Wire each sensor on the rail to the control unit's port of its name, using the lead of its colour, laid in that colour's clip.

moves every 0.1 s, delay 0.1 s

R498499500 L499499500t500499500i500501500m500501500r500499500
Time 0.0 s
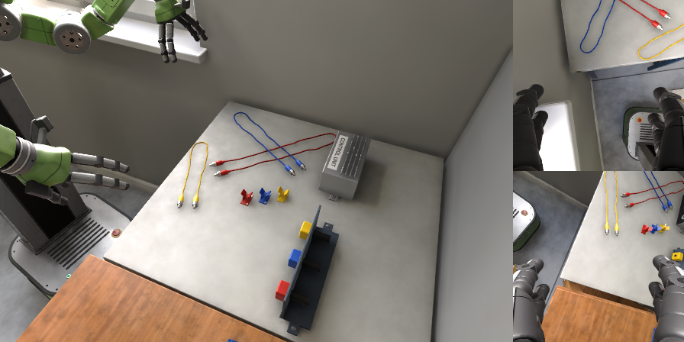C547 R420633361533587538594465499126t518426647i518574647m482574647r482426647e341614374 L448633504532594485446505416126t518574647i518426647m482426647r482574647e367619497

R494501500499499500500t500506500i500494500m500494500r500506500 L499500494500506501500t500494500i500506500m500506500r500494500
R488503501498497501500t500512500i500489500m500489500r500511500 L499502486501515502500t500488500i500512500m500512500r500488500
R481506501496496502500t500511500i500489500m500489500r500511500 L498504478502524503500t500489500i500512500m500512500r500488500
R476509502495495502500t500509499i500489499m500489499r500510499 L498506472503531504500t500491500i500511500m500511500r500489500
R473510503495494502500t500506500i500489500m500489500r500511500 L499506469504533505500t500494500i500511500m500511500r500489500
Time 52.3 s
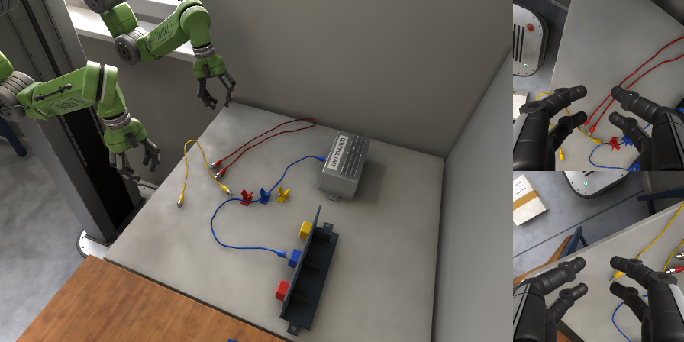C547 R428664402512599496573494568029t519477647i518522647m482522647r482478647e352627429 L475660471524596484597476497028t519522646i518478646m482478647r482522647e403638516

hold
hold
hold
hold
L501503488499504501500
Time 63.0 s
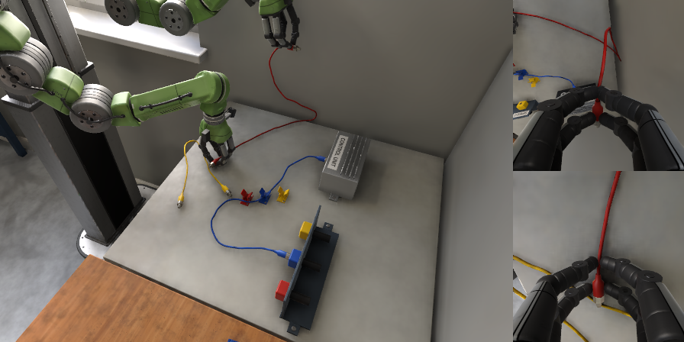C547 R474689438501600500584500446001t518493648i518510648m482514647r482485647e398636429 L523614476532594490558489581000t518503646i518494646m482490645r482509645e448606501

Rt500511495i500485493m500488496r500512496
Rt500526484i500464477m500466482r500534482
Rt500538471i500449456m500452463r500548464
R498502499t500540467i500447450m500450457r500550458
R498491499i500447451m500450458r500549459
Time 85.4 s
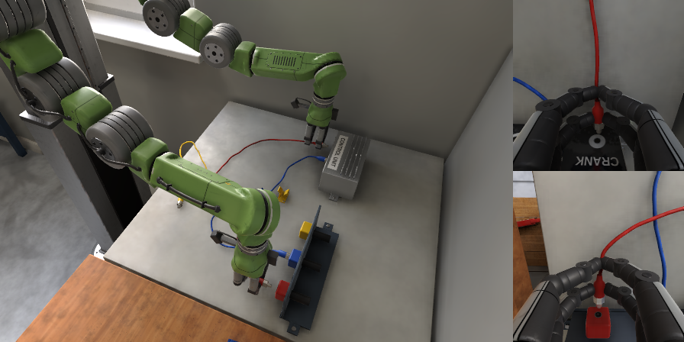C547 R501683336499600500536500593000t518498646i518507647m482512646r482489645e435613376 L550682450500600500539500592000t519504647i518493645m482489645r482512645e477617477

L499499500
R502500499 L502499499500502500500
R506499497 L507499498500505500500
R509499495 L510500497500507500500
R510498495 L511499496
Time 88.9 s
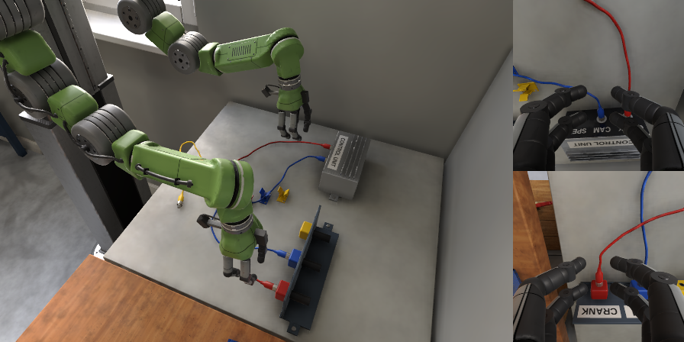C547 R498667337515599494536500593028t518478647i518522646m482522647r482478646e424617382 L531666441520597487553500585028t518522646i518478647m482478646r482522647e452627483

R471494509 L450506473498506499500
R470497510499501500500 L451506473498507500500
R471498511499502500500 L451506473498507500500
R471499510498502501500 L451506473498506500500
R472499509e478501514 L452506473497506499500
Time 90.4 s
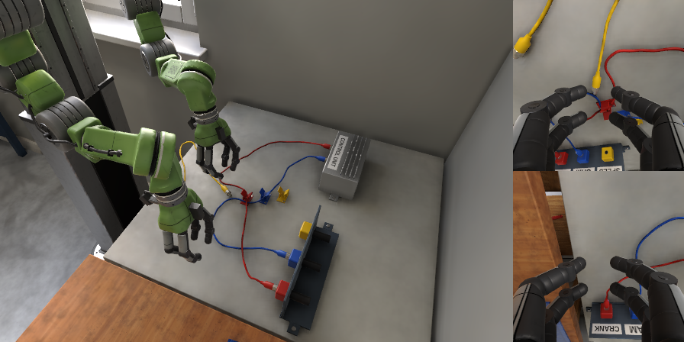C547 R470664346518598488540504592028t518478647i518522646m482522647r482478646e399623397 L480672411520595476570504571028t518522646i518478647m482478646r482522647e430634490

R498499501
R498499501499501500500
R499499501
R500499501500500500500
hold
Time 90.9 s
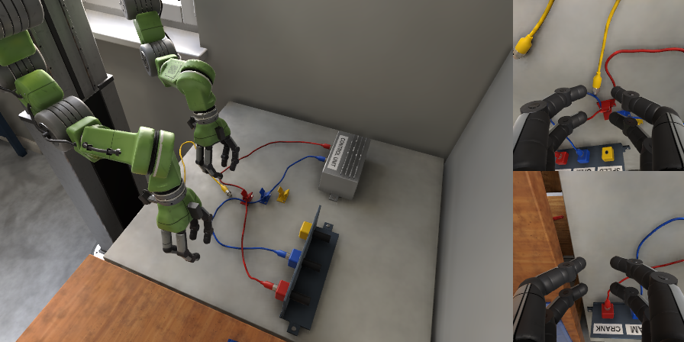C547 R469664346517598487541505591028t518478647i518522646m482522647r482478646e398623398 L480672411520595476570504571028t518522646i518478647m482478646r482522647e430634490

L500502500503501503500i500502500r500499500
R499500501 L499506500509503508500t500492498i500513496m500512497r500487496
R499500501 L499509499514504512500t500498500i500503500m500502500r500498500
L499510498516504513500t500494498i500509497m500509497r500491497
L499511498517504513500t500501501i500496501m500497501r500504501
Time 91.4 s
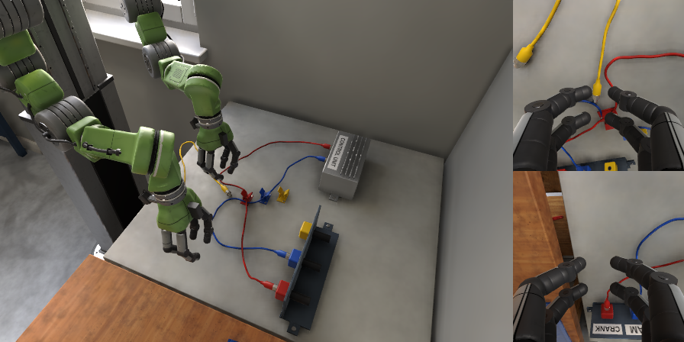C547 R469664346517598487540505591028t518478647i518522646m482522647r482478646e398623398 L479675411509599487573503569016t518518645i518485645m482484645r482515645e434632483

L499512498517504513500t500501501i500496501r500503501
L499513499515504512500m500496502
L499516500512504509500
L498517500508502506500
L498516501
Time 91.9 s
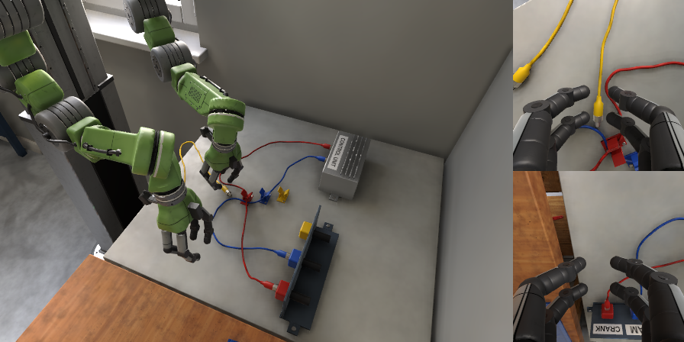C547 R469664346517598487540505591028t518478647i518522646m482522647r482478646e398623398 L479682410487598516577500564022t518519646i518481646m482481646r482518646e445624466

L497511500500499500500
L492505497500497500500
L489500495500496499500
L488499494500496499500
L491499495499496500500
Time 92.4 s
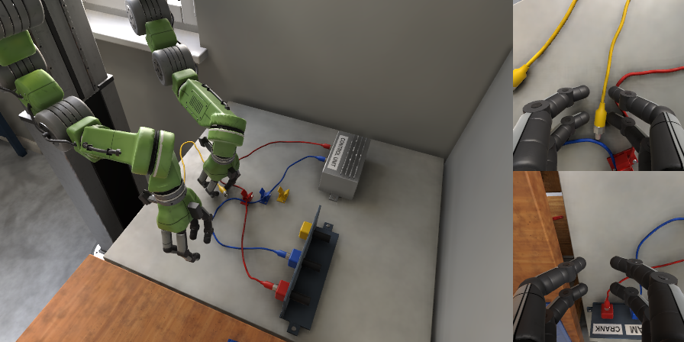C547 R469664346518598487540505591028t518478647i518522646m482522647r482478646e398623398 L476687409484597519575500566022t518519646i518481646m482481646r482519646e446625463

hold
hold
hold
hold
hold
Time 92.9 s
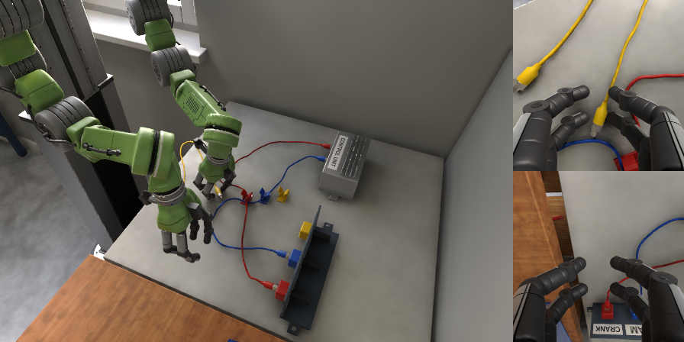C547 R469664346517598487540505591028t518478647i518522646m482522647r482478646e398623398 L473687407483597517573500568022t518519646i518481646m482481646r482519646e445625463

hold
L500499502
hold
hold
hold
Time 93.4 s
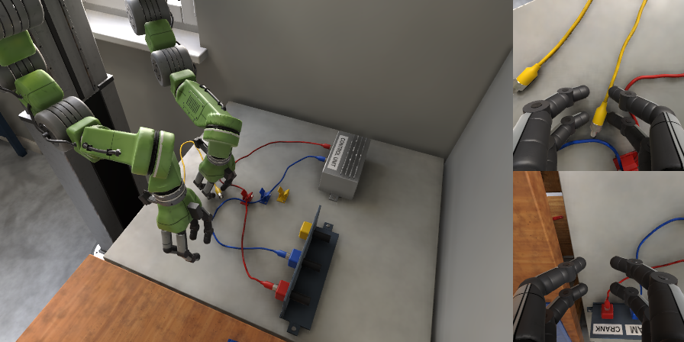C547 R469664346518598487540505591028t518478647i518522646m482522647r482478646e398623398 L474687407484597517573500568022t518519646i518481646m482481646r482519646e445625463

L499500502497503497500e495501506
L499500503494507494500
L499501504492508493500
L499502503491506493500
L499504503491504493500
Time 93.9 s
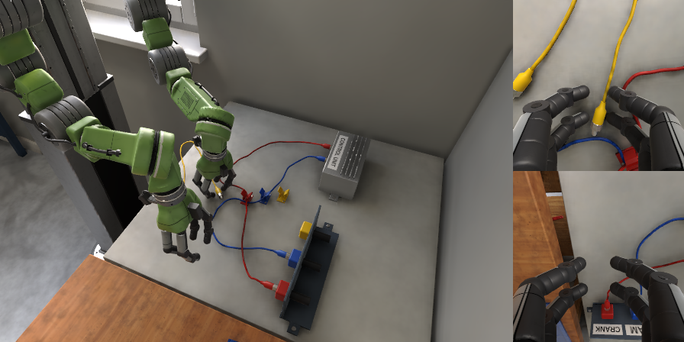C547 R469664346517598487540504591028t518478647i518522646m482522647r482478646e398622398 L474688408493599509579500562022t518519646i518481646m482481646r482519646e441627468

L499506502492502494500
L499504502495501496500
L499503502498500499500
L500502501
hold
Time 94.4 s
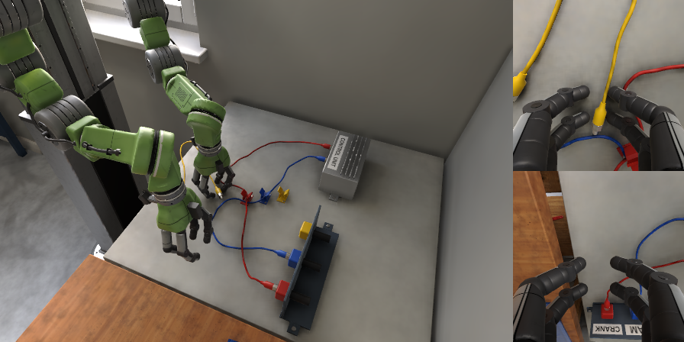C547 R469664346518598487540505591028t518478647i518522646m482522647r482478646e398622398 L474689408500600500580500559022t518519646i518481646m482481646r482518646e437631476

Lt500498500i500502500m500502500r500498500
Lt500496500i500504500m500504500r500496500
hold
Lt500496500i500504500m500504500r500496500
Lt500496500i500504500m500504500r500496500
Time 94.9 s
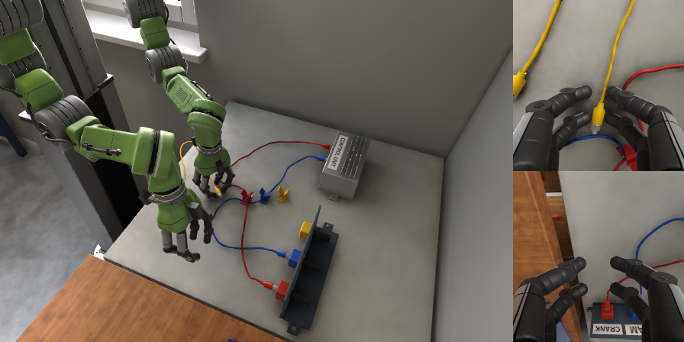C547 R469664346517598487540505591028t518478647i518522646m482522647r482478646e398622398 L474689408500600500580500559015t518516646i518484646m482484646r482515646e437631475

Lt500496500i500504500m500504500r500496500
Lt500496500i500504500m500499500r500501500
Lt500495500i500504500
Lt500495500i500504500
Lt500495500i500504500
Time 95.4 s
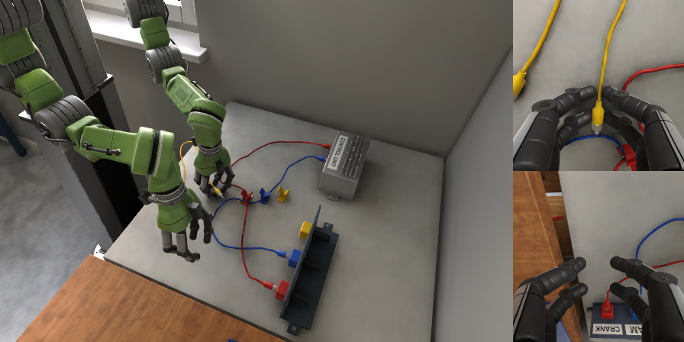C547 R469664346518598487540505591028t518478647i518522646m482522647r482478646e398622398 L474689408500600500580500559004t518510646i518490646m482485646r482515646e437631476

Lt500495500i500504500
Lt500495500i500505500
Lt500494499
Lt500493499i500507499
Lt500483491i500523488m500521491r500479491
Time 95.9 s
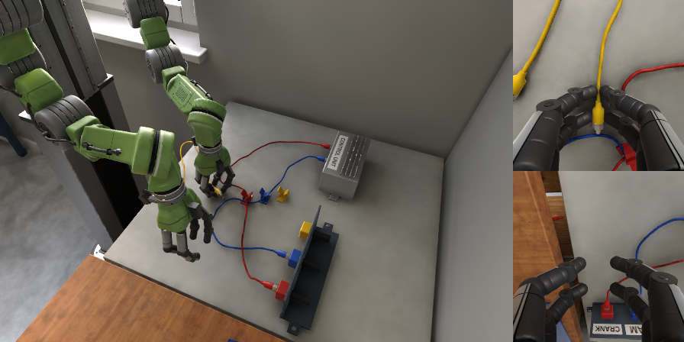C547 R469664346518598487540505591028t518478647i518522646m482522647r482478646e398622398 L474689408500600500580500559001t519508648i518491648m482484646r482515646e437631475

Lt500469479i500541469m500540475r500460475
R500500502500501500500 L498502502t500459467i500552450m500550459r500450459
R502501510501507499500 L500491504499499500500m500548460r500452460
R504502519503515499500 L504479508498498499500t499463470i500548454m500547461
R505504528504522498500 L513474519494493496500t499464471
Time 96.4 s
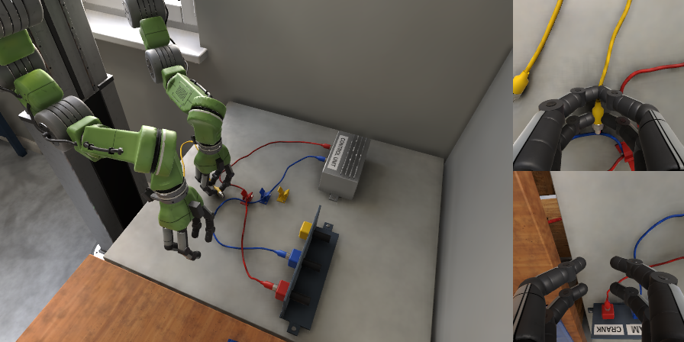C547 R470665348517598487547503588028t518478647i518522646m482522647r482478646e398623398 L474686408500600499580500560000t519504646i518496646m482489645r482511645e437631476

R505506535504527497500 L521476532490488493500
R499506542505529497500 L527479541488484492500i500548455
R490506544505529496500 L528481545488482492500
R480506545504528496500 L526486546490480493500
R474506544503526496500 L522490546493478495500
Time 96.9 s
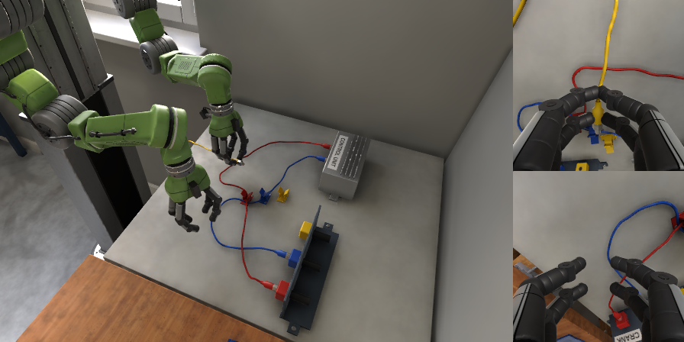C547 R469668369516598486584494554028t518478647i518522646m482522647r482478646e392627404 L487674427515597482562505578000t519504646i518495646m482489645r482511645e430633492

R471506543503524496500 L516495539496479498500
R470506542503523496500 L510499530498482500500
R470506542503523496500 L505500516500489500500
R471506541502522496500 L502500505
R476505534501518497500
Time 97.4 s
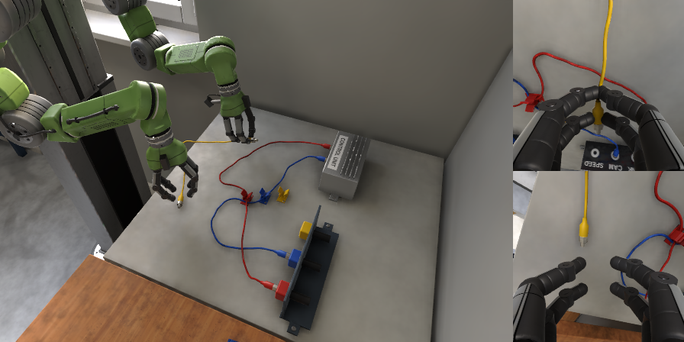C547 R453671392517597483598485513028t518478647i518522646m482522647r482478646e370629407 L494672442523595481537509592000t519504646i518495646m482489645r482511645e422634500

R482504526501514497500
R490502515501508499500
R497501505501503500500
hold
hold
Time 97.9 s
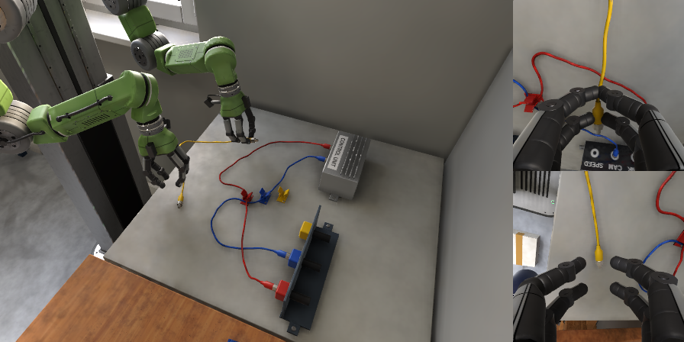C547 R447672401517597480598481495028t518478647i518522646m482522647r482478646e362629402 L494672442523596482537509592000t519504646i518495646m482489645r482511645e422634500

hold
hold
L499500500
R500500500
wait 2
R504511501505499505500
R508523502511497510500
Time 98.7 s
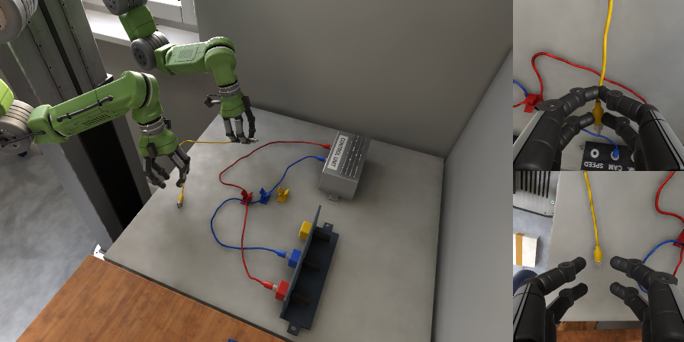C547 R447673401516597481598482496028t518478647i518522646m482522647r482478646e362629402 L494672442523596482537508592000t519504646i518495646m482489645r482511645e422634500

R510528501513497511500
R509529501511497510500
R505527501507498507500
R501523501503499503500
R499513500
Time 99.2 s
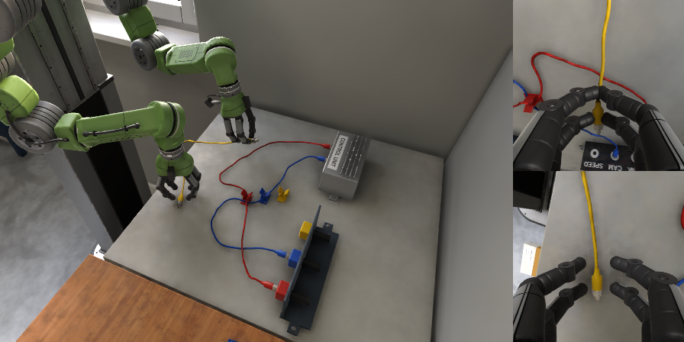C547 R451688402500600500600500499028t518478647i518522646m482522647r482478646e375633406 L494673442523596482537509592000t519504646i518495646m482489645r482511645e422634500

hold
hold
hold
Rt500502500i500498500m500498500r500502500
Rt500505500i500496500m500496500r500504500
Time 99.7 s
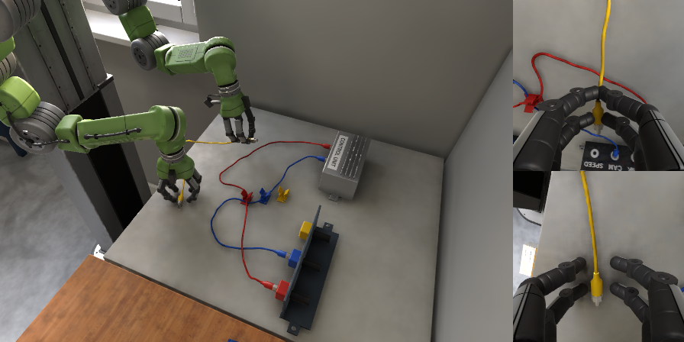C547 R451689402500600500600500499028t518478646i518522646m482522646r482478646e375634406 L494672442523596482537509592000t519504646i518495646m482489645r482511645e422634500

hold
Rt500505500i500496500m500496500r500504500
R499503500t500505500i500496500m500496500r500504500
Rt500505500i500496500m500496500r500504500
Rt500505500i500496500m500496500r500504500
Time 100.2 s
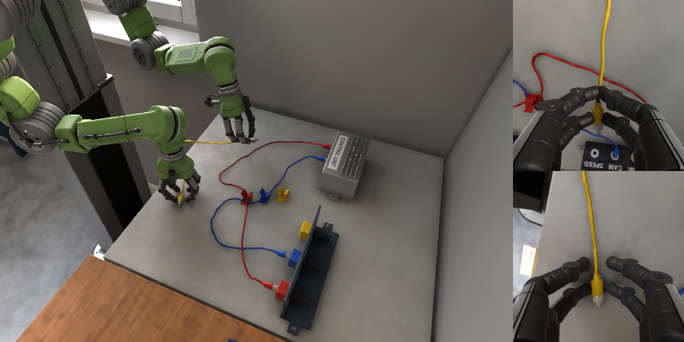C547 R451689402500600500600500499017t518484646i518517646m482517646r482483646e375634406 L494672442523596482537509592000t519504646i518495646m482489645r482511645e422634500

Rt500505500i500496500m500496500r500504500
Rt500505500i500496500m500496500r500504500
Rt500504500i500496500m500501500r500499500
Rt500504500i500496500 Lt500463471
Rt500504500i500496500
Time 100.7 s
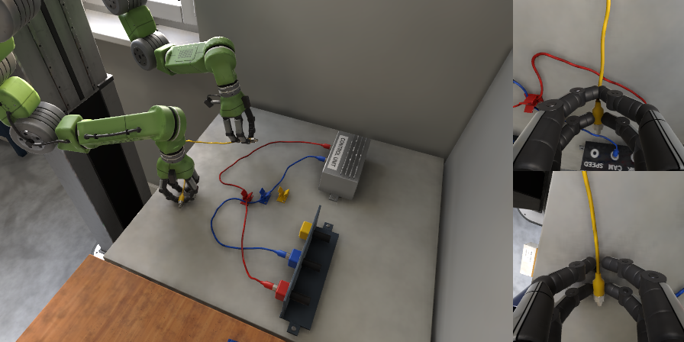C547 R451689402500600500600500499005t518490646i518511646m482515646r482486646e375634406 L494672442523596482537509592000t519504646i518495646m482489645r482511645e422634500

Rt500504500i500496500
Rt500505500i500496500
Rt500505500i500495500
Rt500506500i500495500
Rt500508496i500489495m500490497r500510497
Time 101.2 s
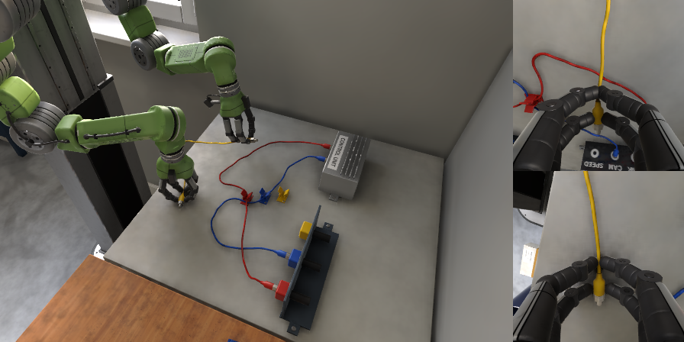C547 R451689402500600501600500499001t518493648i518509647m482516646r482485646e375634406 L494672442523596482537508592000t519504646i518495646m482489645r482511645e422634500

Rt500524486i500467480m500469484r500532484
Rt500536473i500452459m500454466r500546466
Rt500540469i500449452m500451460r500548460
R499501500t500539469
R499491499500500499500i500450454
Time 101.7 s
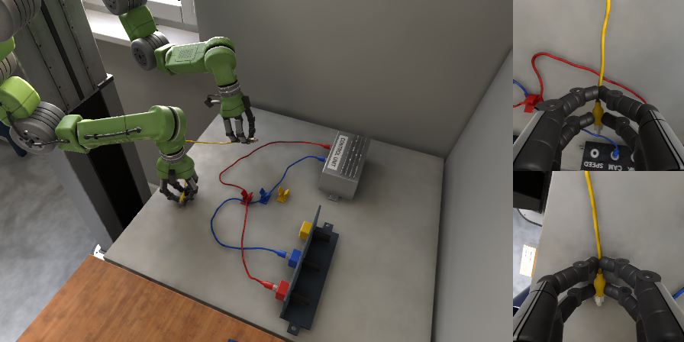C547 R451689402500600500600500499000t518494647i518508646m482513645r482490644e375634406 L494672442523596482537509592000t519504646i518495646m482489645r482511645e422634500

R501477497499500497500r500546462 L500498500
R508465492498500490500 L500486503499497500500
R514460488497499483500 L500472508498494500500
R516455484496499480500 L499459512497491499500
R515451482496500481500 L498452515496487499500
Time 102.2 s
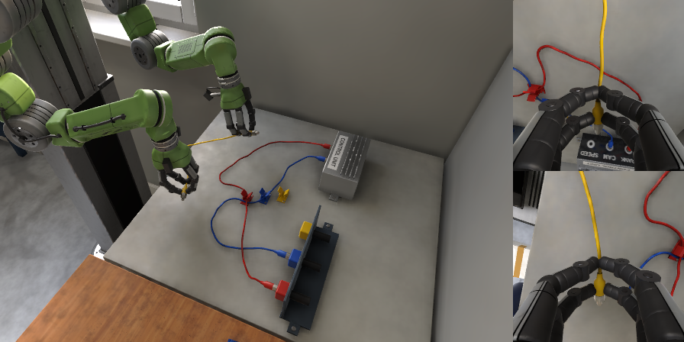C547 R456674398518598497598482500000t518494647i518508646m482512645r482490644e372632407 L495664444524595481532510594000t519504646i518495646m482489645r482511645e422633500

R511448482497500487500 L494454519495483501500
R506447484497500494500 L491461522494479502500
R503452488 L490473522495480503500
R502461491498500500500 L490484519496483503500
R501478495 L493493510498490502500
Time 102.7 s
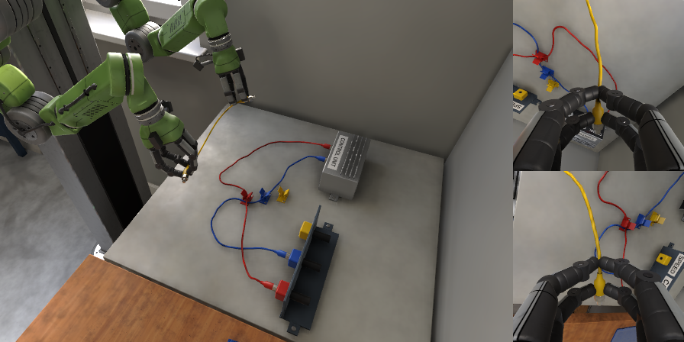C547 R461647389534594493594466501000t518494647i518508646m482512645r482490644e374628408 L491644455529594481500520598000t519504646i518495646m482489645r482511645e419628501

L497498503
hold
hold
R500500500
Re498496501 Le496496503
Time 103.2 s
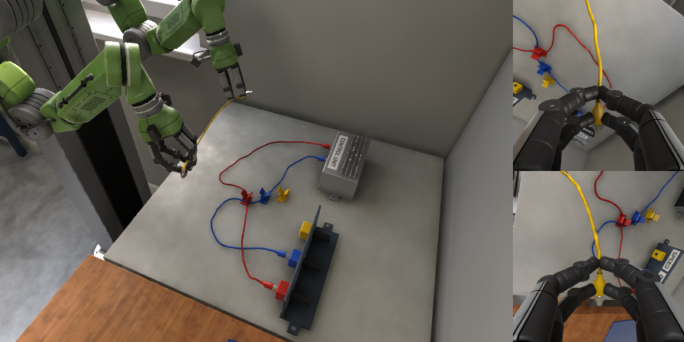C547 R461643388533594492594467502000t518494647i518508646m482512645r482490644e377626408 L490643456529594481494521598000t519504646i518495646m482489645r482511645e417627502

hold
hold
hold
hold
hold
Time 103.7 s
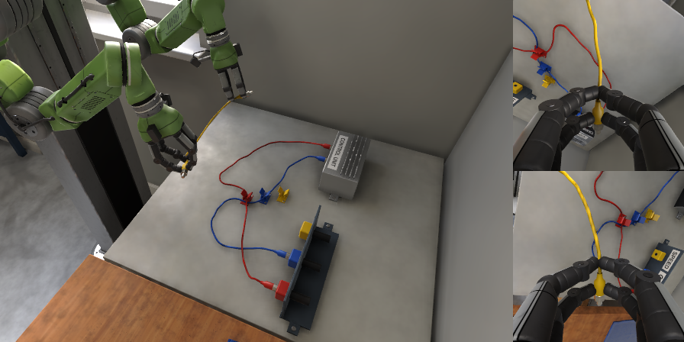C547 R461643388533594492594467502000t518494647i518508646m482512645r482490644e376624408 L490643456529594481494521598000t519504646i518495646m482489645r482511645e417626502

hold
hold
hold
B502500500
B504500500
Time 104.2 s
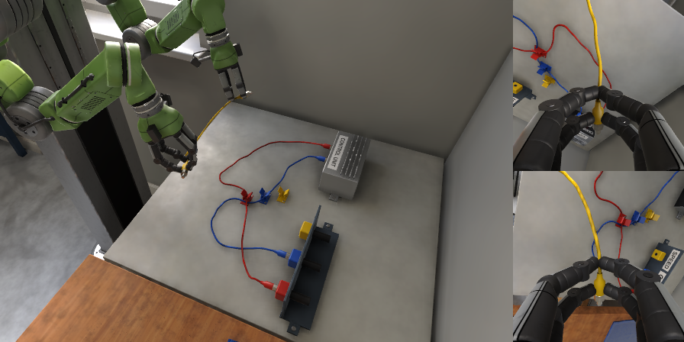C547 R461643388533594492594467502000t518494647i518508646m482512645r482490644e376624408 L490643456529594481494521598000t519504646i518495646m482489645r482511645e417626502

B507500499
L501500500 B508500499
B509500499
B510500499
B510500499
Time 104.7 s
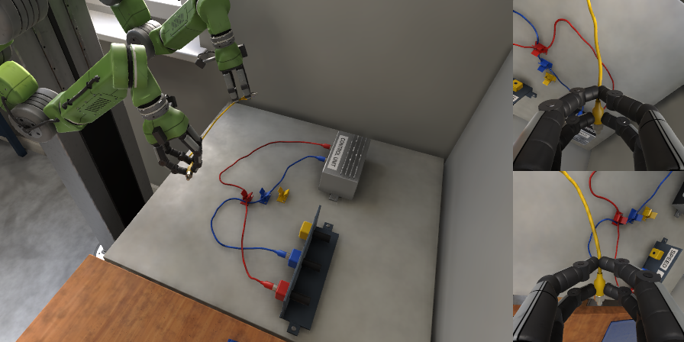C547 R465643387533594492594467501000t518494647i518508646m482512645r482490644e379625407 L493643454529594481494521598000t519504646i518495646m482489645r482511645e420626501

B508500499
B506500499
B505500499
hold
hold
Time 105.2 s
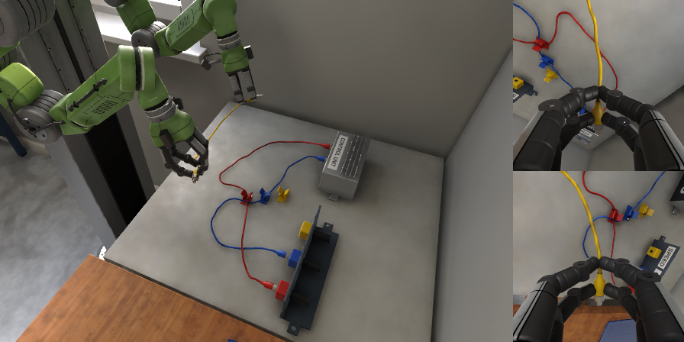C547 R468643385533594492594467501000t518494647i518508646m482512645r482490644e383624405 L497643453529594481494521598000t519504646i518495646m482489645r482511645e424626499

hold
L504500501
R502499501 L510501502
R515499505501500500500 L513501502501500499500
R530500509 L513502502
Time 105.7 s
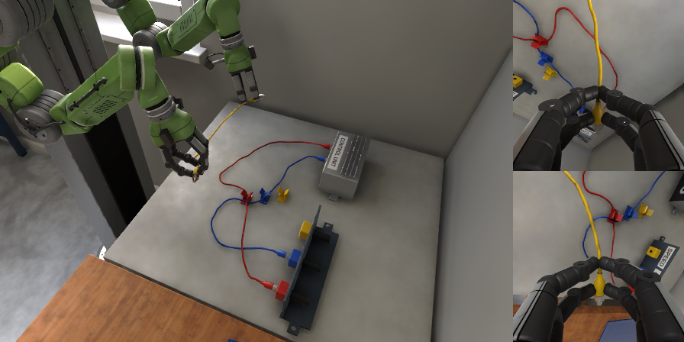C547 R469643385533594492594467501000t518494647i518508646m482512645r482490644e384625405 L499644453529594481494521598000t519504646i518495646m482489645r482511645e426626498

R545499513502501500500 L513502501501501500500
R554498516503501499500 L513502502501501500500
R558498518503501499500 L515501502
R558498518 L518502503501500499500
R558498518502500499500 L528504504502501498500
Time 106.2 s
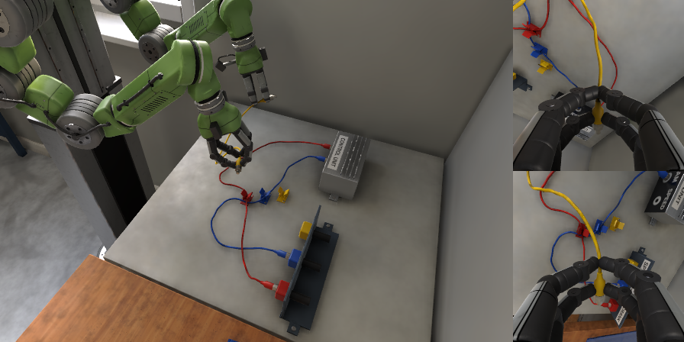C547 R495643393532594495595467498000t518494647i518508646m482512645r482490644e406624402 L507645454529594483495519598000t519504646i518495646m482489645r482511645e430627495

R557498518503500498500 L539506505502501498500
R558498517503501498500 L550507506503501498500
R558498518503501499500 L556507506503501498500
R555500518502503502500 L557507508503501498500
R549504518501506505500 L554507509503502497500
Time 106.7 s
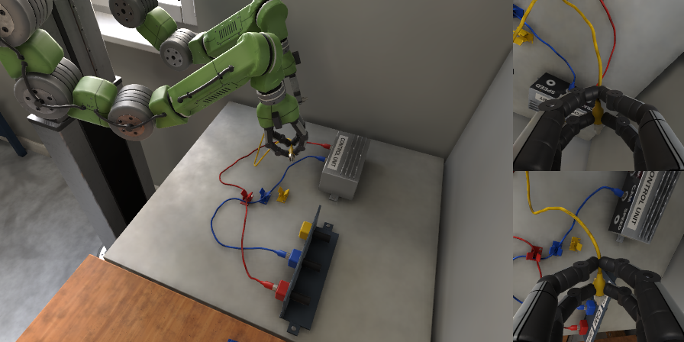C547 R527643403532595498595468495000t518494647i518508646m482512645r482490644e435619403 L533649457531594487498514599000t519504646i518495646m482489645r482511645e447627488

R532507515500509509500 L547506508503502497500
R512509510499510511500 L539505506503501497500
R498509505498511511500 L522502504
R491511501498510511500
R485519494498511512500 L497498499
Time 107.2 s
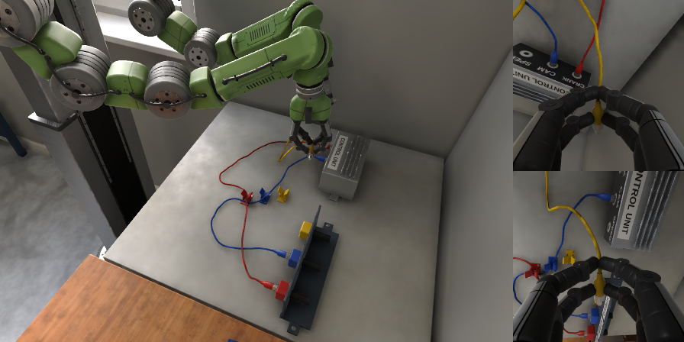C547 R537648409512599492597487478000t518494647i518508646m482512645r482490644e454607407 L553652461533594491500510600000t519504646i518495646m482489645r482511645e464625485

R480527487497511512500
R479530481496509508500e497504495 Le501501499
R480529479496505504500e491512493
R479528478496503502500e486518493 Le502497500
R478527477496503502500 Li500548454
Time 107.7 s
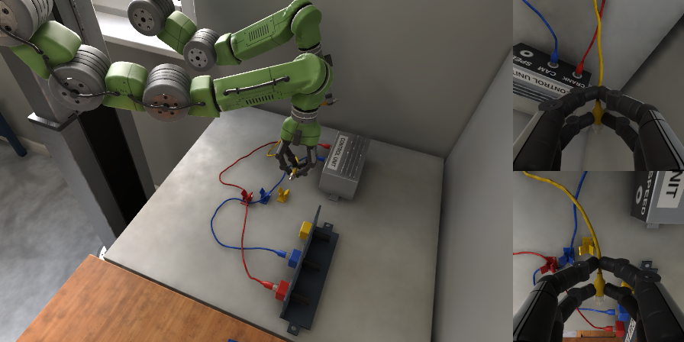C547 R527663400495599486593500465000t518494647i518508646m482512645r482490644e454608406 L553652461534594491500510600000t519504646i518495646m482489645r482511645e464625485

R480525478496503502500 L498498500500500500500
R482523482497502501500
R489513489498501500500
hold
hold
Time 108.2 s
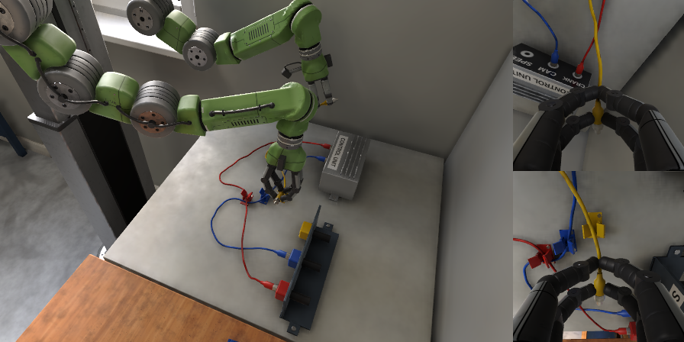C547 R519674391492598481592500461000t518494647i518508646m482512645r482490644e447616403 L553652460533594491500510600000t519504646i518495646m482489645r482511645e463624485

hold
hold
hold
R498499499 L498498499
hold
R498499499 L498499499
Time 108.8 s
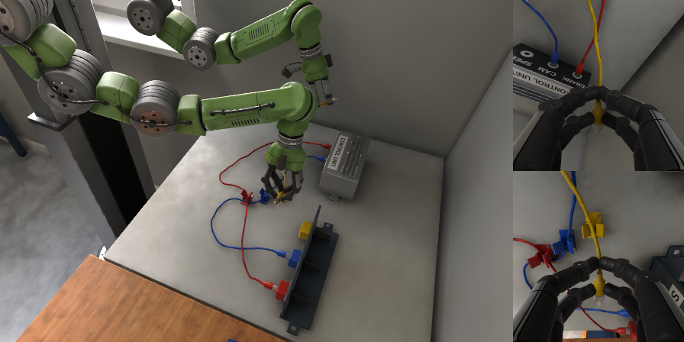C547 R519674391492598481592500461000t518494647i518508646m482512645r482490644e447616403 L553652461533594491500510600000t519504646i518495646m482489645r482511645e463624485

hold
hold
hold
hold
Rt500538470
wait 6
R496507494 L499507499
R493516488 L499516499
R492521487 L498523500
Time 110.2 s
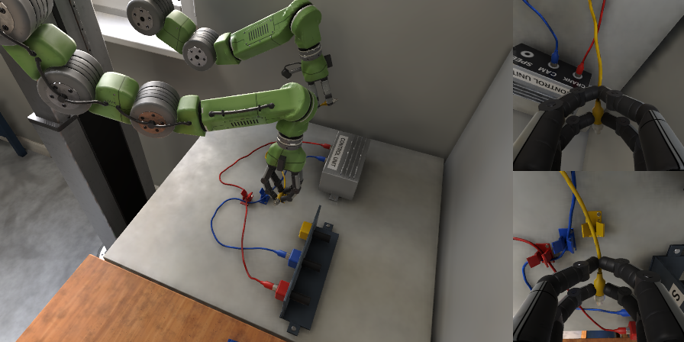C547 R519675390492598481592500461000t518495646i518508646m482512645r482490644e446617403 L553653460533594491500510599000t519504646i518495646m482489645r482511645e463625485

R494520489 L498526500
R495519492 L499524500
R496518494500500500500 L499519500
R497511497 L499510500
R498503499 L498503500
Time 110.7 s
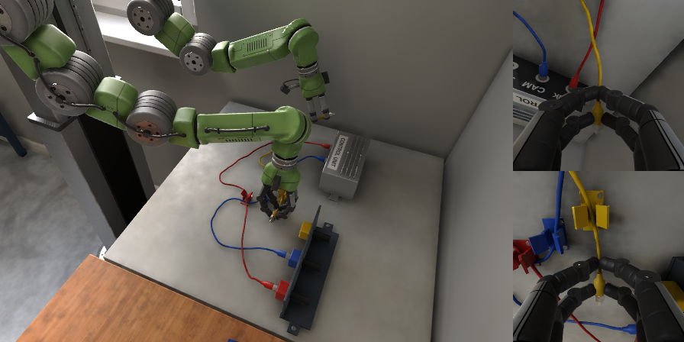C547 R516686385492598481592500461000t518495646i518508646m482512645r482490644e444621400 L553666460533594491500510600000t519504646i518495646m482489645r482511645e460629486

hold
hold
hold
hold
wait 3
R499498498500499500500 L497501498
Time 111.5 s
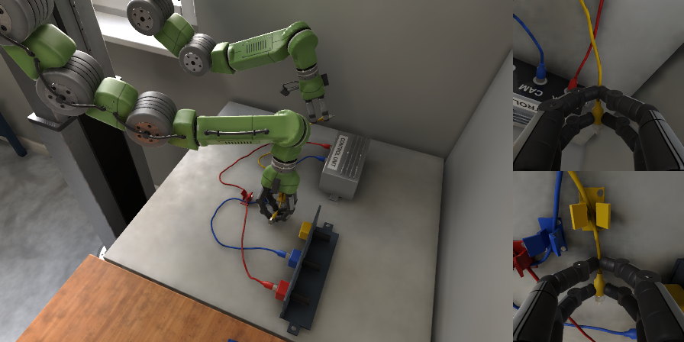C547 R516687385492598481592500461000t518495646i518508647m482512645r482490644e444622400 L552667460533594491500510600000t519504646i518495646m482489645r482511645e460629486

R498497492500492500500 L490509491501503502500
R497495486500483500500 L481518481502507503500
R496494485501475500500 L474522470503511505500
R496493488502471500500 L471520462504514506500
R496494491502469500500 L473513455504516507500
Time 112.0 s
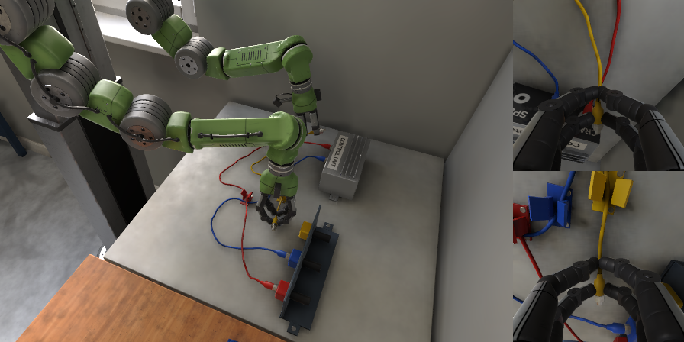C547 R516685380497598480599500488000t518495646i518508647m482512645r482490644e441623399 L544675451527596490512507599000t519504646i518495646m482489645r482511645e457631485

R497495494502469500500 L477508452505517507500
R498496496502473500500 L481506451506516508500
R499496497502476500500 L486506455506514509500
R499497498502477501500 L500508467506510511500
R498497498502477502500 L511509481505505512500
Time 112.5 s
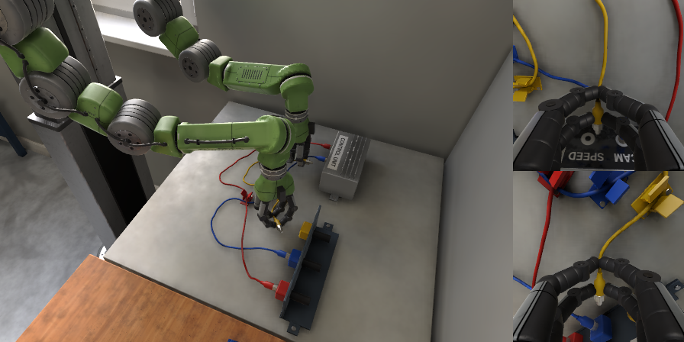C547 R515683377506599485592500539000t519495646i518508646m482512645r482490644e435625397 L534680426510599496539500592000t519504646i518495646m482489645r482511645e463627473

R499497498503474502500 L510505492503501508500
R499496498503471502500 L504501499
R499496498504469503500
R500497498504469505500
R503498498504473506500
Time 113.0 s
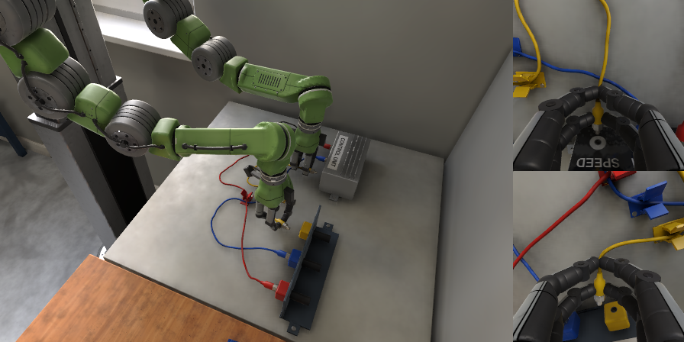C547 R515682376506600495561500580000t519495646i518508646m482512645r482490644e435623395 L537682423500600500541500591000t519504646i518495646m482489645r482511645e473621466

R505500497503478506500
R503501498502487504500
hold
R498499501500499500500
hold
